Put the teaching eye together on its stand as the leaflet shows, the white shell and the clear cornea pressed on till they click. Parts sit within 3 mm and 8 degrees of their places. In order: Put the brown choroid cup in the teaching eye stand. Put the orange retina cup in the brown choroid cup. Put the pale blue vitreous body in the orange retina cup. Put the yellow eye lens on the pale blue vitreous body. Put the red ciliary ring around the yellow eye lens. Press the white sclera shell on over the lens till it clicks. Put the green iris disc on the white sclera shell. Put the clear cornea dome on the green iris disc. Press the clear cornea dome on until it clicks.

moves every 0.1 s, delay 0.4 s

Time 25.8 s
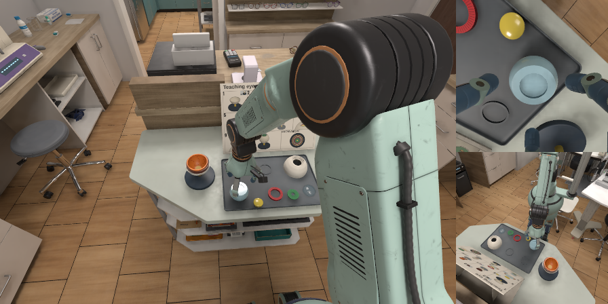C549 R514656346500600500402500479079t500453647i541524647m459524647e536527295

R500508500
R500504500
hold
hold
hold
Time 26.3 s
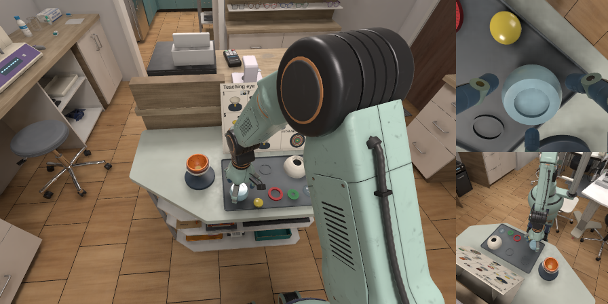C549 R514665346500600500402500479079t500453647i541524647m459524647e534532299

Rt500505500i496498500m504497500
hold
Rt500505500i496498500m504497500
Rt500505500i496498500m505498500
Rt500505500i496497500m505498500
Rt500505500i496497500m505497500
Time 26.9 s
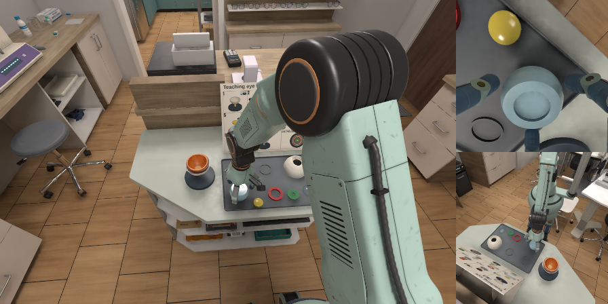C549 R514666346500600500402500479072t500456647i539522647m462522647e534532300

Rt500501500i496497500m505497500
Rt500501500i499499500m501499500
Rt500505499i495497499m505497499
Rt500509498i490495498m509495497
Rt500511497i488493496m512493496
hold
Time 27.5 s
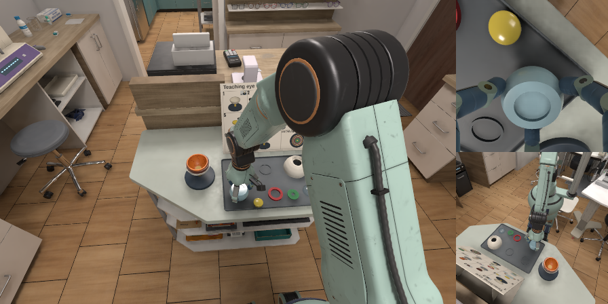C549 R514666346500600500402500479060t500462647i534520647m468519647e534532300

R500497500
R500490500i489493497
R500480500
R500469500
R496459502
R489453506
R478458513
R466468520
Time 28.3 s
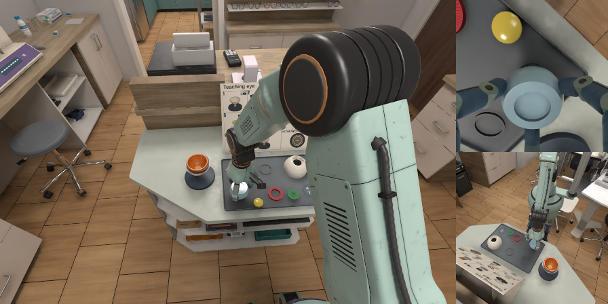C549 R514660345500600500402500479059t500462647i534519646m468519647e536528295

R458479524
R455486526
R454490526
R453491526
R458497523
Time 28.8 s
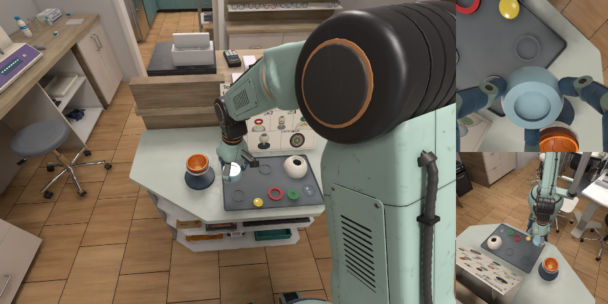C549 R503639352500600500402500479059t500462647i534519646m468519647e533525291

R466507519
R480510512
R491506505
hold
hold
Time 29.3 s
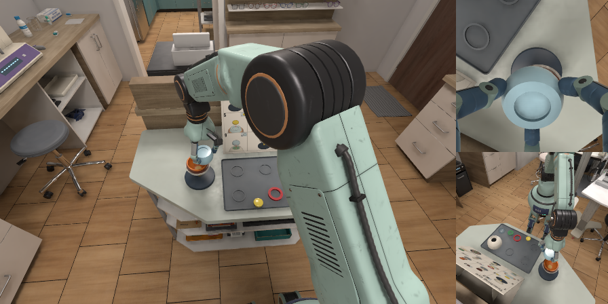C549 R479635365500600499402500479059t500462647i534519646m468519647e521538300

R501499500
hold
R500501500
R501508500
R501515500
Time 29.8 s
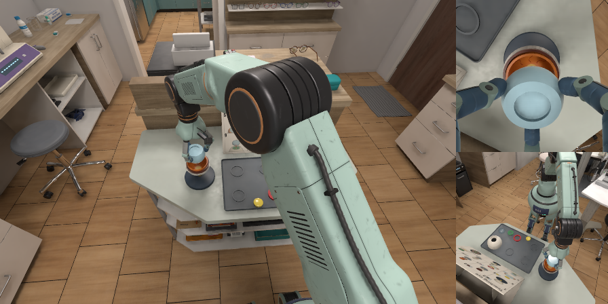C549 R475637367500600500402500479059t500462647i534519646m468519647e520540301

R501520500
R500520500
R500516500
R500511500
R500507500
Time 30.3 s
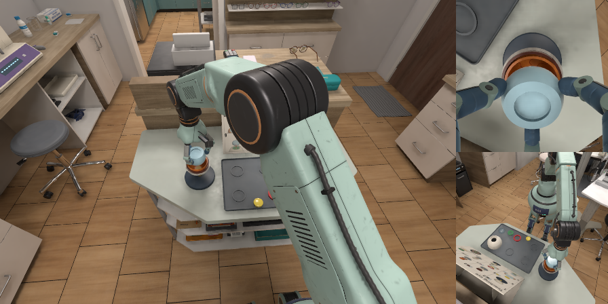C549 R475643367500600500402500479059t500462647i534519646m468519647e519542303

R500505500
hold
hold
hold
R500500500t500505499i494496499m506497499
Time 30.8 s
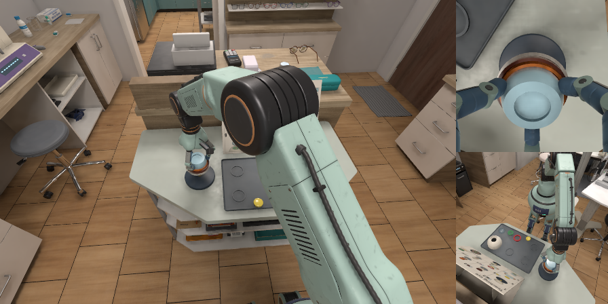C549 R475649368500600500402500479059t500462647i534519646m468519647e518545305

Rt500501500i499500500m501500500
Rt500498500i502501500m498501500
Rt500496500i503502500m496502500
Rt500492500i506504500m492504500
Ri504502500m494503500
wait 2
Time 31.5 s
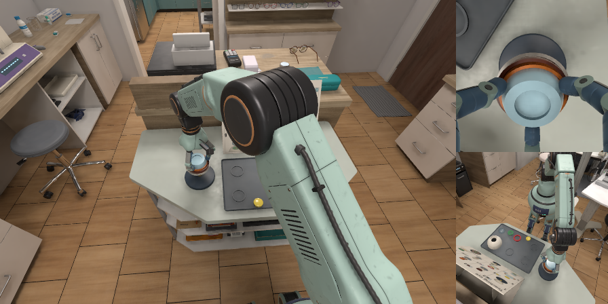C549 R475649368500600500402500479062t500461647i535520647m467519647e518545305

hold
Ri501501500
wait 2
R503484498t500512500i490494500m510494500
R509470495
R522471488500499500500t500512500i490494500m511494500
R534482482500498500500t500503499i497498499m504498499
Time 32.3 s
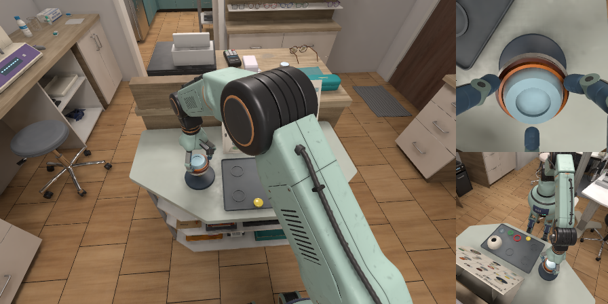C549 R475649368500600500402500479075t500454647i540523646m461523647e518545305

R540496479500496500500t500506498i492496498m508495498
R543508478500494499500t500502500i498499500m502499500
R544513477499493499500t500504499i495497499m505497499
R543513477499492499500t500498501i502501501m499501501
R543513477500492500500t500502500i497498500m503498500
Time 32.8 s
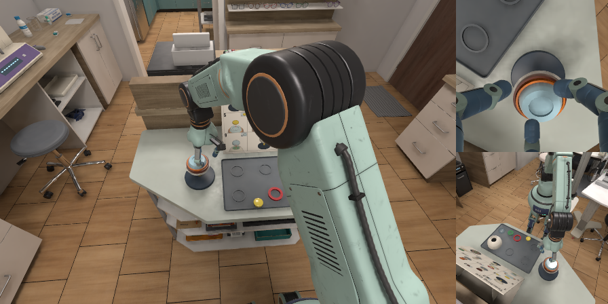C549 R489639361499600501403499476048t500468646i528516646m473516646e527532296

R543514477500492500500t500499501i501501501m498501501
R543514477500492499500
R542516478499493499500
R538523480499494499500
R531530484500494500500
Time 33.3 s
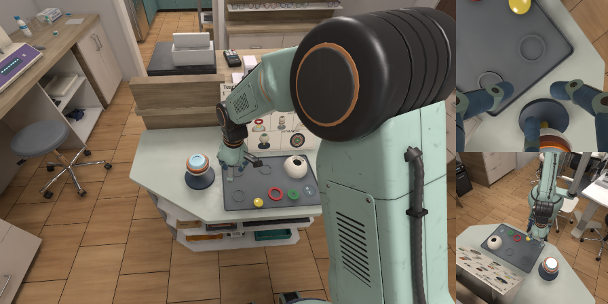C549 R513647348499600501407499462041t500471646i525515646m476514646e538524290

R520533489500496500500
R510531494
R504518498
R501506500
hold
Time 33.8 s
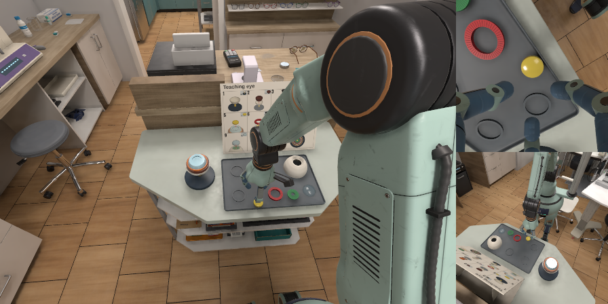C549 R531660338499600500412499452044t500470647i526515647m474515647e543525293

hold
R500511499
R501522498
R501521498
R500514499
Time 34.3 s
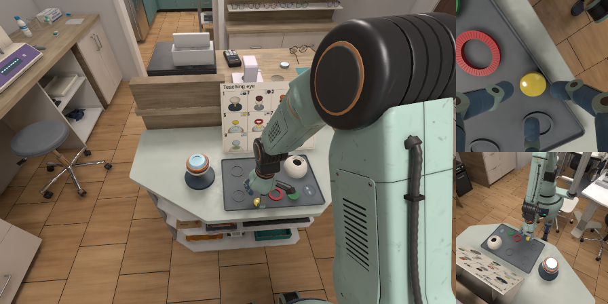C549 R532665338500600500412500452044t500470647i526515647m474515647e543527296

R500507500
hold
R500500500
hold
Rt500505500i496497500m505497500
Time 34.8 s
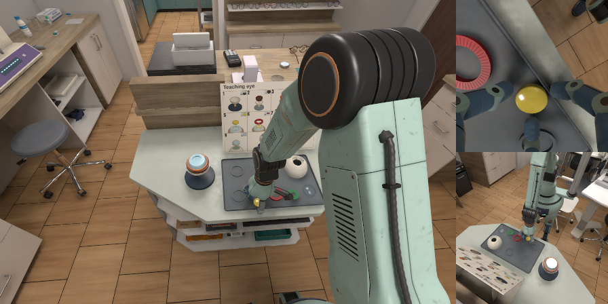C549 R532674337500600500412500452044t500470647i526515647m474515647e541532302

hold
Rt500505500i496497500
Rt500505500i500500499m505497500
Rt500505500i501500500m505497500
Rt500505500m505497500
Rt500502499i496498499m503498498
Rt500502498i493497498m504497497
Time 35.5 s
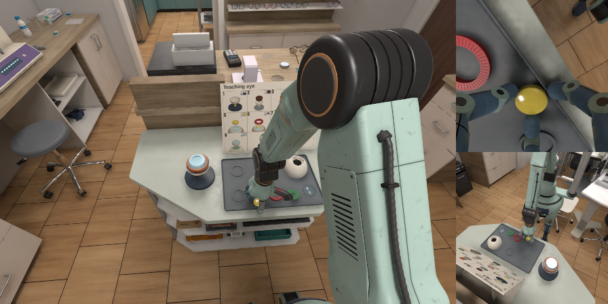C549 R532674337500600500412500452034t500476647i524514647m479512647e541532302

R500500500
R500494500t500503499i495498499
R500487500i497498499
R500478500i498499499
R498469501t500502500i499499500m502499500
R492461504500501500500i499499500
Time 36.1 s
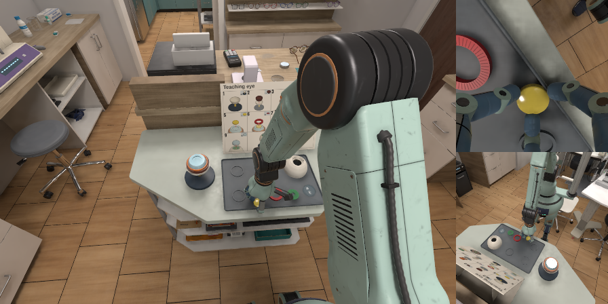C549 R532673337500600500412500452030t500477646i522513646m481511646e541531301

R483458509500503500500t500503501i499499501m501500502
R472465515500505499500t500503501i498499501m501499502
R464475519499506499500t500504501i498499501m502499501
R464484520499506500500t500505500i497498500m504498500
R479493512500504501500t500505500i496498500m505497500
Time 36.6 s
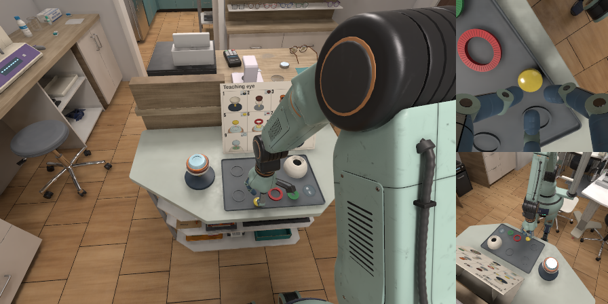C549 R529657339500600501412500453023t500481646i519511645m485509645e543522290

Rt500506500i496498500
Rt500505500i496498500m505497500
R500500500500500500500t500506500i496497500m505497500
Rt500503500m503498500
R507506496500499500500t500484499i508505500m487507499
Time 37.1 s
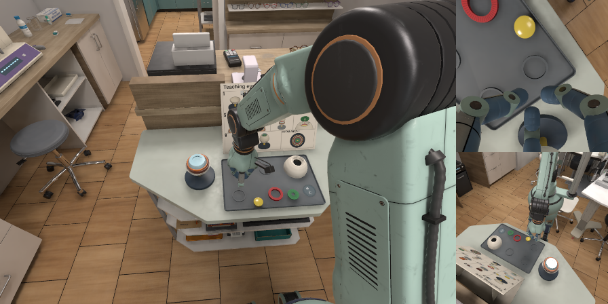C549 R515647346500600500408500461012t500488647i515509646m489506647e539523289

R520515491500498500500t500477499i515509500m481511499
R529523487500496500500
R533529485500494500500t500490500
R529530486500494500500m496502500
R521529489500495500500
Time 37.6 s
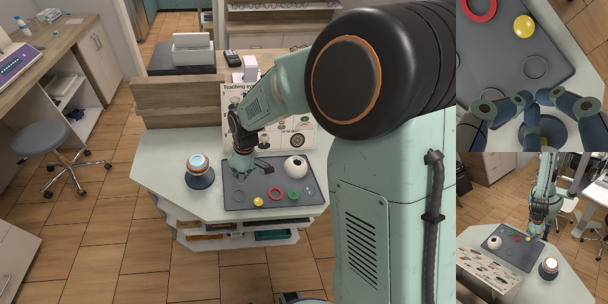C549 R518649345500600500408500460016t500484647i515509646m487507647e540523290

R511521494500497500500
R504509498
hold
hold
R500511499
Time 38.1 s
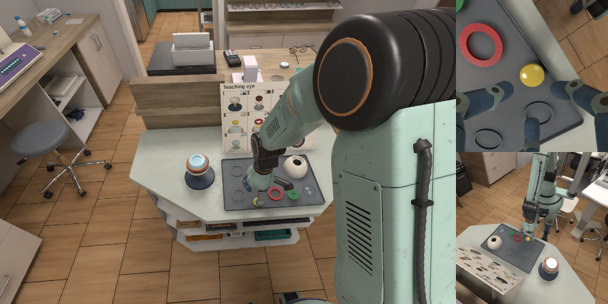C549 R532664338500600500412500452045t500469647i526515647m474515647e543527296

R500522499
R500522500
R500514500
hold
R500502500
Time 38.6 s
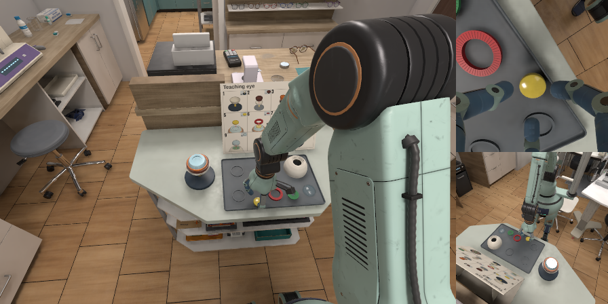C549 R532669338500600500412500452045t500469647i527515647m474515647e542530300

hold
R500500500
Rt500505500m504498500
hold
Rt500505500m504498500
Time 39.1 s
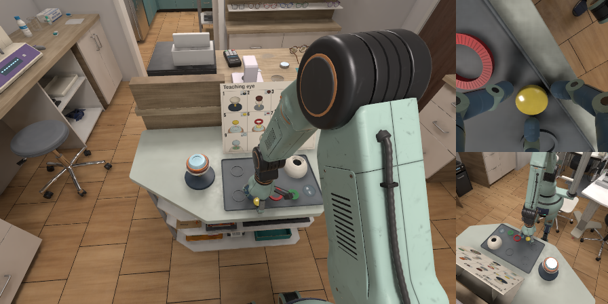C549 R532674338500600500412500452045t500469647i527516647m474515647e541533302

Rt500505500m504497500
Rt500505500m504497500
Rt500505500m504497500
Rt500505500m505498500
Rt500503500m505498500
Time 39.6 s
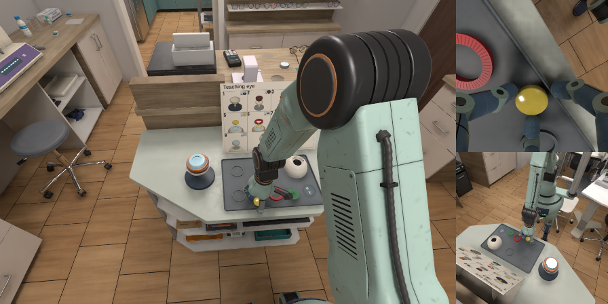C549 R532674338500600500412500452038t500476647i527516647m478513647e541532302

Rt500503499i496497499m504498498
Rt500503498i495497498m504497497
R500500500
R500495500i496498499
R500487500
R500478500
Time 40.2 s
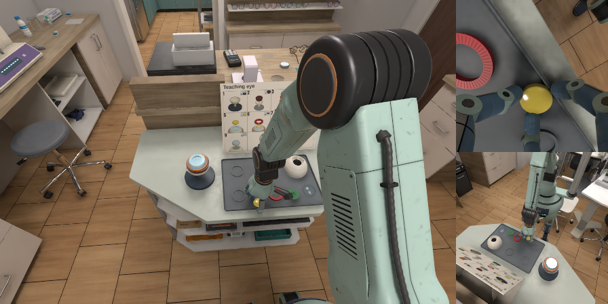C549 R532674338500600500412500452032t500480647i527515647m482511647e541532302

R498469501i499499500
R492461504500501500500t500501500i499499500m501500500
R484458508500503500500t500502501i498499501m501500502
R473464514500505500500
R464474519499507499500t500503501i498499501m502499501
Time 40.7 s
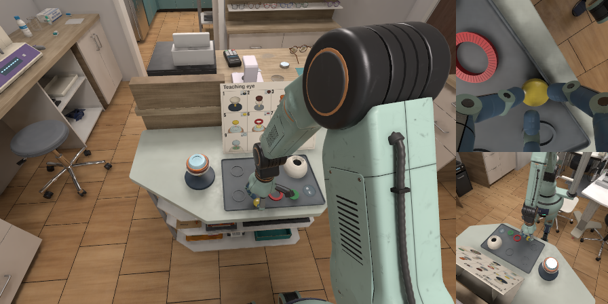C549 R532666338500600500412500452024t500483645i523513645m485508645e543527296

R458483523499508500500t500504500i497498500m504498500
R461490521500507500500t500504500i496498500m504498500
R479496511t500505500i496498500m504498500
Rt500504500i496498500m504498500
Rt500504500i496498500m504497500
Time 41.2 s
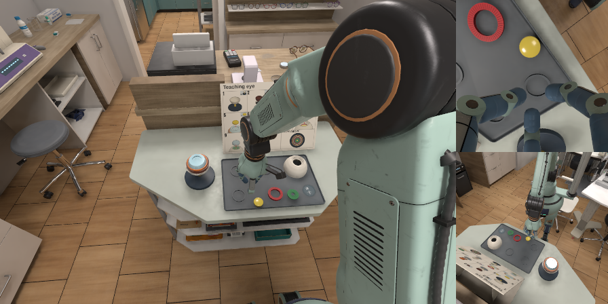C549 R518648345500600500409501460020t500486646i521512646m486508646e539523290

R500500500500500500500t500505500i496498500m504497500
Ri496498500m504497500
R501501500t500495500i499499500m496502500
R509507495t500480499i510505500m484509499
R517515490500499500500t500477499i514508500m481510499
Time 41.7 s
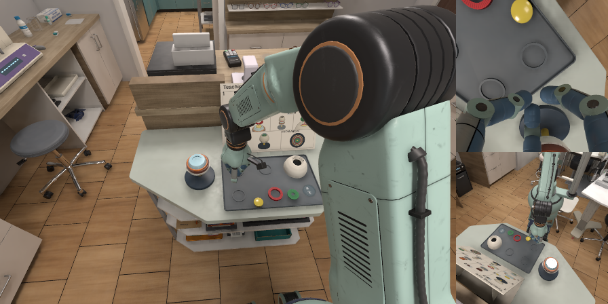C549 R511646349500600500407501464007t500492647i515509647m492505647e536525291

R524521487500496500500
R528525485500494500500t500493500
R529526484500493501500m497502500
R528525484500493501500
R524521486500495500500
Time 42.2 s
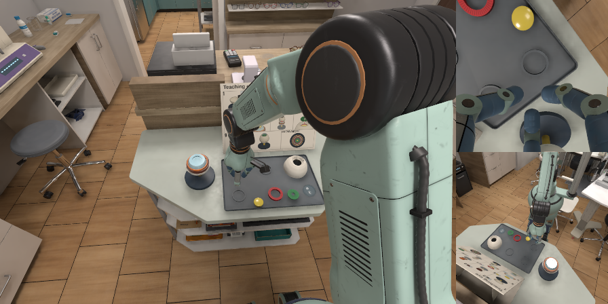C549 R515651346501600500407501462035t500474646i522513647m478512647e538525292

R520517489500497500500
R512510494500498500500
hold
hold
hold
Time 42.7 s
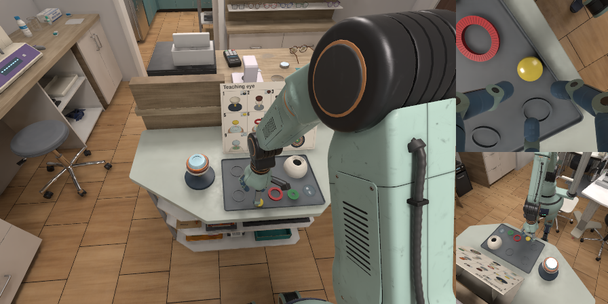C549 R530664338499600500412500452045t500470647i527515647m474515647e542527296

R500512500
R501522501
R501521501
R501514501
R500507500
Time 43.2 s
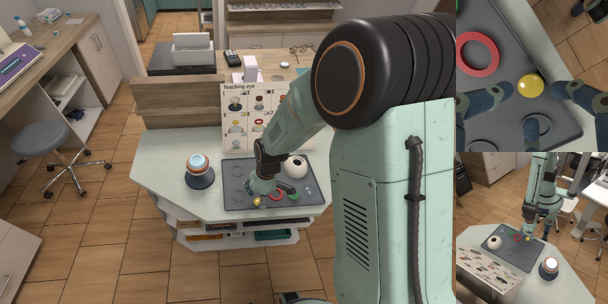C549 R532666338500600500413500451045t500470647i527515647m474515647e542528298

hold
hold
hold
Rt500505500i496497500m504498500
hold
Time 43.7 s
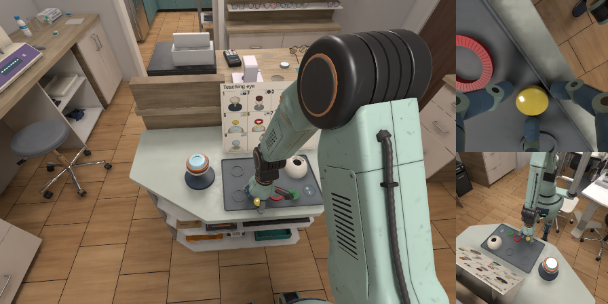C549 R532674338500600500413500451045t500470647i527516647m474515647e541533302

Rt500505500i499500500m504498500
Rt500505500m504498500
Rt500505500i501501500m504498500
Rt500505500m504497500
Rt500501499i497498499m502499499
Rt500502499i494497498m504497498
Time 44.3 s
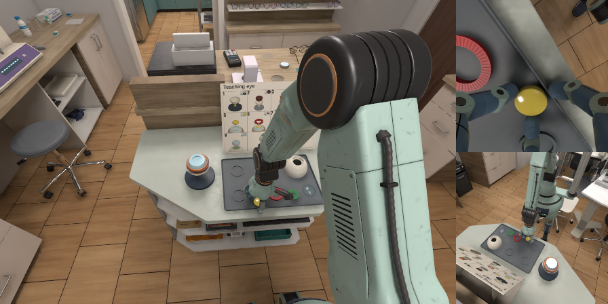C549 R532674338500600500413500451036t500476647i526515647m478513647e541533302

R500497500
R500491500t500504499i495497499
R500482500m504498499
R500473500
R495465502500501500500i498499500
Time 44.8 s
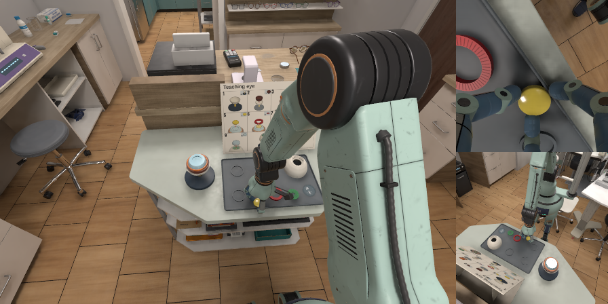C549 R532673338500600500413500451031t500479646i524514646m481511646e541532302

R488459506500503500500t500501500m502499500
R478460512500504499500t500502501i498499501m501499501
R468469517499505499500t500502501i498499501m502499501
R460479521499507500500t500503501i497498501m502499501
R462488520500507500500t500504500i496498500m503498500
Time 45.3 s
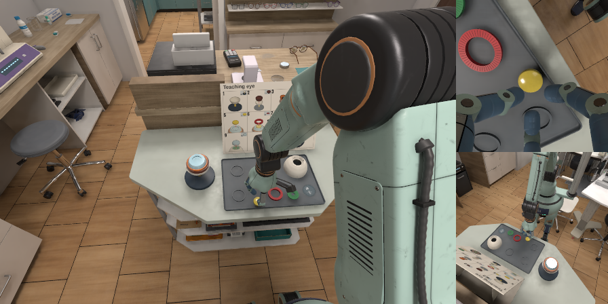C549 R530657339499600501412500453023t500482645i519511646m485509645e543523291

R478495512t500505500i496497500m504498500
R494499503500501501500t500505500i496497500m504498500
Rt500505500i496497500m504498500
Rt500505500i495498500m504498500
Rt500505500i495498500m504497500
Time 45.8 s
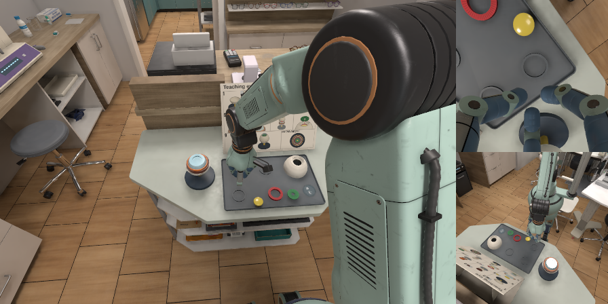C549 R513647347501600500407501462013t500487646i515509647m488507646e538524290

R501501499t500494500i503502500m494503500
R509508495500503500500t500478500i514508500m483509500
R517515492500507500500t500477500i516509500m482510500
R517515491500512500500
R514512493500516500500
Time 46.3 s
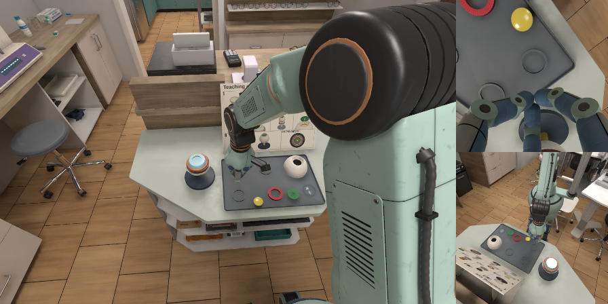C549 R513647347500600500407500462004t500492647i510506647m491505647e538524290

R511510494500518500500
R510509494500518500500
R510508495500517500500
R510508495500517499500
R509509495500517499500
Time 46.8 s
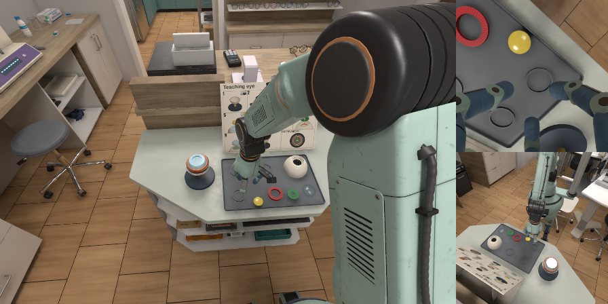C549 R521654344500600500401500486044t500469647i526515647m474515647e540524292

R509509495500517500500
R510509495500518500500
R510511495500518500500
R511514494500515500500
R511516495500512500500
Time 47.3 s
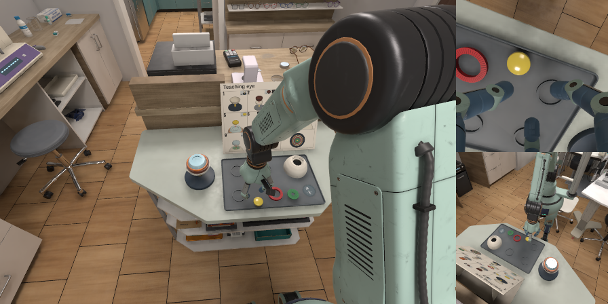C549 R526659341500600500402500518045t500469647i526515647m473515647e541525293

R507511497500507500500
hold
hold
hold
R501511501
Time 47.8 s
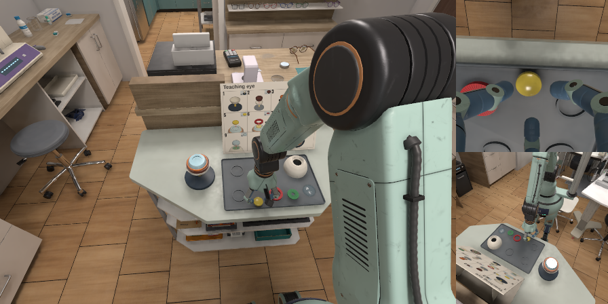C549 R532666338500600500409500542045t500469647i526515647m473515647e542527297

R502522502
R501522502
R500514500
R500506499
hold
hold
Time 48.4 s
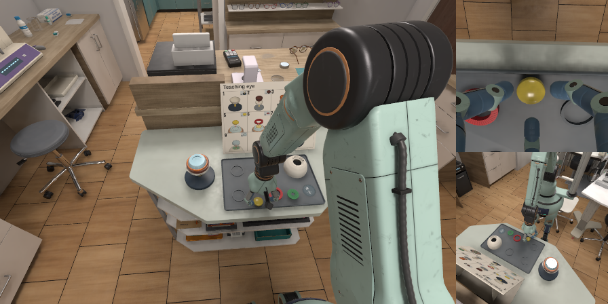C549 R532672339500600500409500542045t500469647i526515647m473515647e541532302

hold
Rt500506500i495497500m505497500
hold
Rt500506500i495497500m505497500
Rt500506500i495497500m505497500
Rt500506500i495497500m505497500
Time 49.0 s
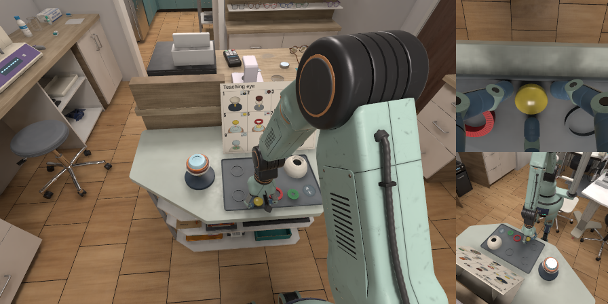C549 R532674339500600500409500542042t500471647i525515647m474515647e541533303

Rt500502499i498499499m502499499
R500501500t500504498i495497497m505497497
R500501500500501500500
hold
hold
R500494500
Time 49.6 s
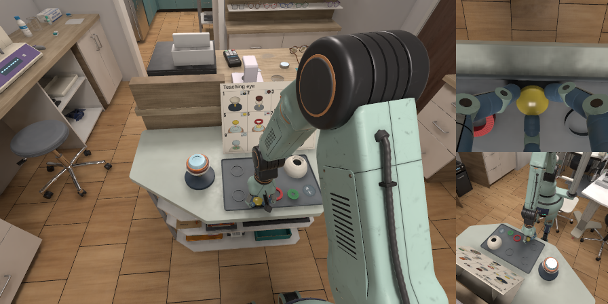C549 R532674339500600500409500542031t500477647i520512647m479512647e541533303

R500487501
R500477500
R498468501500499500500
R491461504500496500500
R483458509500492500500
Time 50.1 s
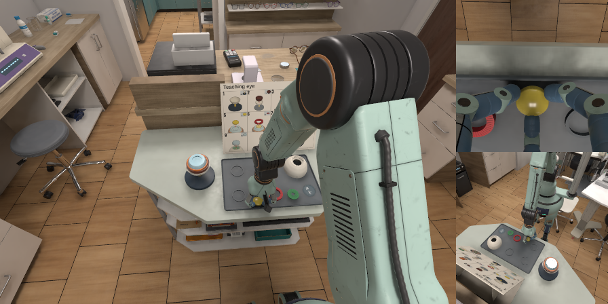C549 R532672339500600500410500543030t500477647i520512647m480512646e542531301

R472465515500489500500
R463475520499486500500
R459484521499484500500
R457488522500483500500
R457490522500482500500
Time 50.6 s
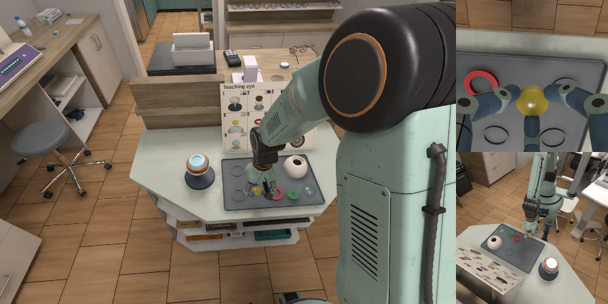C549 R527653342500600501406500535030t500477647i520512647m480512646e542522289

R458490522500482500500
R457490522500483501500
R456490523500485501500
R454491523501487501500
R456493522501490501500
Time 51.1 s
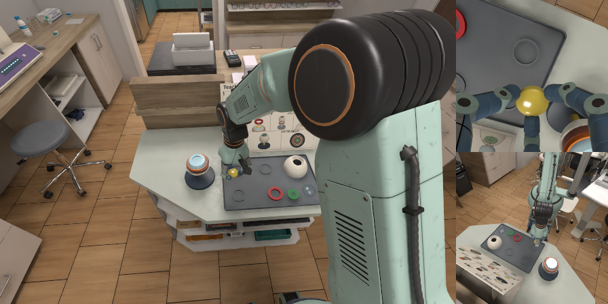C549 R504645353501600500400501504030t500477647i520512647m480512646e532528294

R464502518500494500500
R474509513
R486508507
R496503502
hold
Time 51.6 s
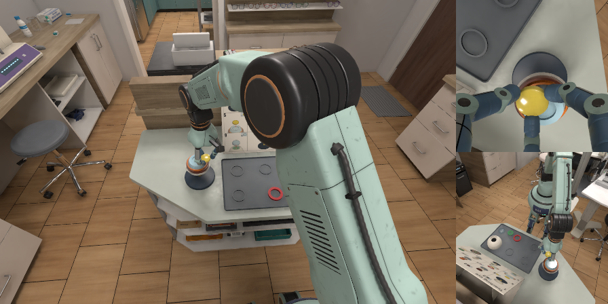C549 R480640365500600500402500480030t500477647i520512647m480512646e521539301

R501500500501500501500
hold
hold
R500505500
R501509500
